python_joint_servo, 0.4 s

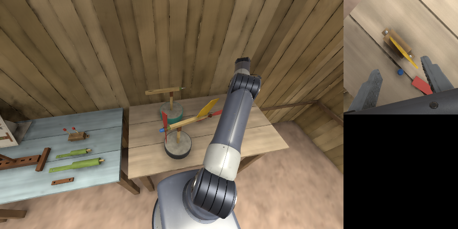R joints 36 73 26 -21 79 88, 564 -454 187, -17 -30 -94, -87 49 0, 61. Torso joints 550. Base. Head -12 52. Camera 16 137 809, 61 -13 -78, -20 -98 0
arm.servo_j([0.620, 1.271, 0.462, -0.358, 1.387, 1.530])
arm.gripper.move(0.061)
torso.move(0.550)
base.move(0.000, 0.000, 0.000)
head.move(-0.204, 0.901)

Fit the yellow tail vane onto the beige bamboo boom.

arm.servo_j([0.648, 1.235, 0.650, -0.369, 1.161, 1.364])
arm.gripper.move(0.044)
